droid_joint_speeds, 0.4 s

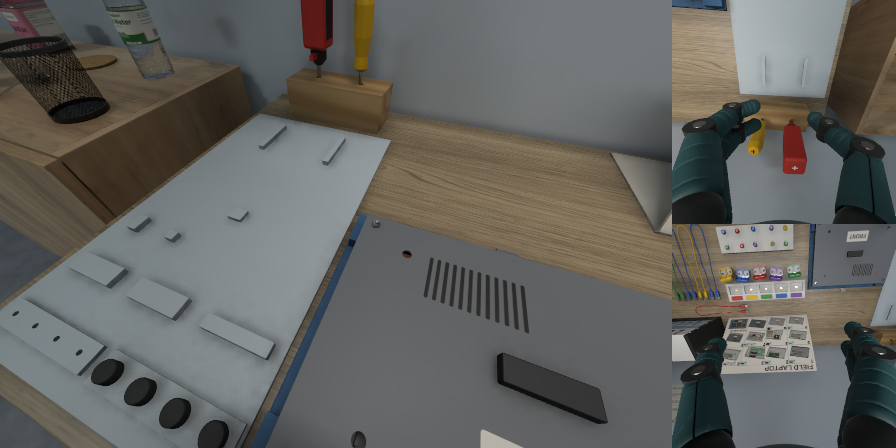R joints 150 92 -101 89 -61 115 119, 401 -386 484, 0 0 -100, 0 100 0, 126, tips 0 -75 146, 12 74 147, -12 74 147. L joints 111 64 -86 86 -75 88 135, 544 227 249, 0 1 -100, 0 100 1, 51, tips 0 35 145, 12 -34 146, -12 -33 146. Torso joints 453. Base. Head 22 49. Camera 181 30 235, 61 24 -75, 37 -93 0

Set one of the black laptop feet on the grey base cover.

[-0.01, -0.03, 0.00, -0.01, 0.00, -0.01, 0.00, 0.00, 0.000, 0.000, 0.000, 0.000, 0.000, 0.000, 0.000, 0.000, 0.000, -0.01, 0.00, 0.00, -0.03, 0.00, 0.00, -0.03, 0.59, 0.000, 0.000, 0.000, 0.000, 0.000, 0.000, 0.000, 0.000, 0.000, 0.000, -0.139, -0.105, 0.000, 0.00, 0.00]
